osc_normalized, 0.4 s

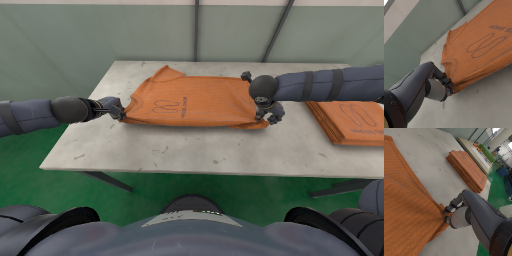R 472 -295 64, 1 0 -100, 32 -95 0, 17, tips 12 37 124, 21 50 126, 4 86 125, -13 63 122, -27 65 109. L 486 304 63, 14 -1 -99, -99 2 -14, 0, tips 16 -34 125, 22 -50 125, 5 -49 126, -12 -46 121, -27 -87 110. Base. Head 0 55. Camera 123 0 492, 57 0 -82, 0 -100 0

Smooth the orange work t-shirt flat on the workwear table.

[-0.146, 0.007, -0.120, 0.000, 0.000, 0.000, 0.96, 0.000, 0.000, 0.000, 0.000, 0.000, 0.000, 0.000, 0.000, 0.000, 0.000, 0.000, 0.000, 0.000, 0.000, 0.000, -0.148, 0.004, -0.119, -0.001, -0.019, 0.000, 1.00, 0.000, 0.000, 0.000, 0.000, 0.000, 0.000, 0.000, 0.000, 0.000, 0.000, 0.000, 0.000, 0.000, 0.000, 0.000, 0.000, 0.000, 0.000, 0.000, 0.000]
